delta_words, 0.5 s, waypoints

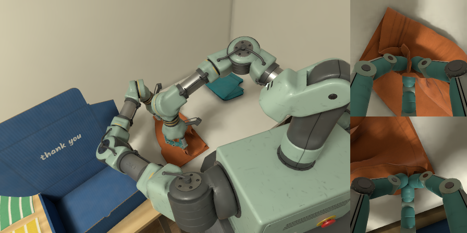R -60 689 528, 9 99 6, -41 10 -91, 0, tips 0 -9 143, 7 4 143, -6 2 142. L -128 733 757, 37 89 27, 92 -40 4, 4, tips 0 11 143, 8 -4 142, -8 -4 142. Base. Camera 785, -8 71 70, 99 11 0

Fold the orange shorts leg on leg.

R left 17 down 36 near 12 tipaway 1 tipright 1 open 28t500524483i471483473m528485475 L left 4 down 10 near 2 tipaway 3 tipright 5 open 19t500477484i471516475m528516475 B500500500
